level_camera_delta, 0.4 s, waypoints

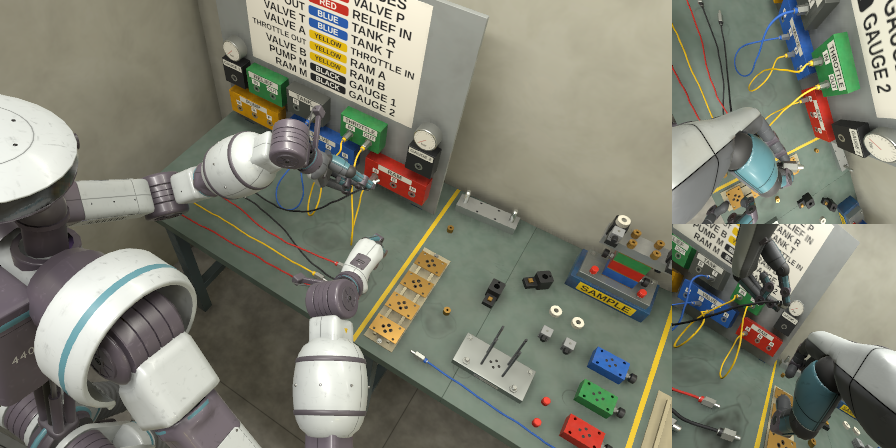R 100 1099 685, 24 90 36, 50 -43 75, 19, tips 24 31 133, 25 85 135, 9 54 92. L 86 983 842, 91 39 -14, 30 -85 -43, 1, tips 21 -42 153, 26 -71 156, 8 -56 79. Base. Camera 2067, 1 80 59, 100 -2 0

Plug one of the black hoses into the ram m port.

R499501500500500500499t500500500i500500500m500500500 L572547531501468504499t504478492i503526489m500501500 B500501501
